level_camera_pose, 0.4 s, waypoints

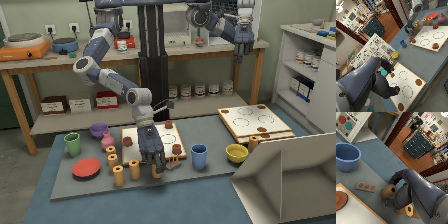R -57 588 698, 0 100 0, 34 0 -94, 45, tips 15 17 124, 24 77 126, 7 76 125, -10 40 66, -21 39 59. L 286 348 1077, 0 100 1, 21 0 98, 49, tips 15 -15 124, 23 -79 125, 7 -79 125, -10 -40 66, -22 -39 59. Base. Camera 649, -2 48 88, 100 3 0
R486647424500600500534500406045t500500500i500500500m500500500r500500500l500500500 L571587519500600501521500598049t500500500i500500500m500500500r500500500l500500500 B500500500

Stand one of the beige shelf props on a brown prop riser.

R486647424500600500534500406028t500506500i500488500m500490500 L572587519500600500521500598049l500501499
